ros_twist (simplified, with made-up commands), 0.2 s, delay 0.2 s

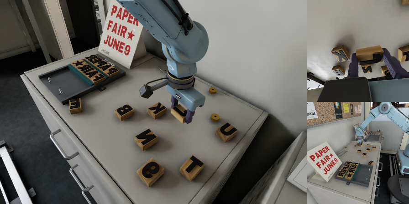R 630 -42 64, 0 0 -100, -17 -99 0, 49. Base. Camera 305 -266 434, 53 52 -67, 71 -70 2

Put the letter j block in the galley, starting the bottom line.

twist: {linear: {x: -0.088, y: 0.255, z: 0.017}, angular: {x: -0.02, y: 0.03, z: -1.07}}
gripper: {position: 0.040}
cmd_vel: {linear: {x: 0.000, y: 0.000}, angular: {z: 0.00}}
